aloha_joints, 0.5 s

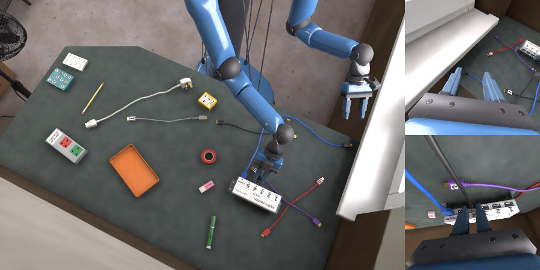R joints -24 30 63 -38 -75 67, 680 -90 854, 52 -42 -75, 63 78 0, 19. L joints 21 -2 125 24 -78 154, 540 301 976, 76 -13 -64, -16 -99 0, 49. Torso joints 674. Base. Camera 843 -351 2094, -30 7 -95, 22 97 0
[0.370, -0.029, 2.184, 0.410, -1.368, 2.691, 0.52, -0.423, 0.523, 1.098, -0.664, -1.308, 1.175, 0.20, 0.674, 0.000, 0.000, 0.000]

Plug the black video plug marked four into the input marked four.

[0.370, -0.030, 2.185, 0.411, -1.368, 2.691, 0.52, -0.430, 0.515, 1.108, -0.675, -1.309, 1.183, 0.00, 0.674, 0.000, 0.000, 0.000]
